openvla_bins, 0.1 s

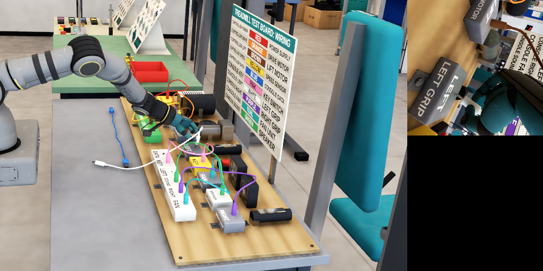R -15 14 1720, 69 71 -16, 46 -25 85, 3, tips 16 27 91, 15 48 92, 5 38 53. Base. Camera 1542, 7 -92 -38

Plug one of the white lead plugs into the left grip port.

127 130 129 127 128 128 0 128 128 128 128 128 128 128 128 128 128 128 128
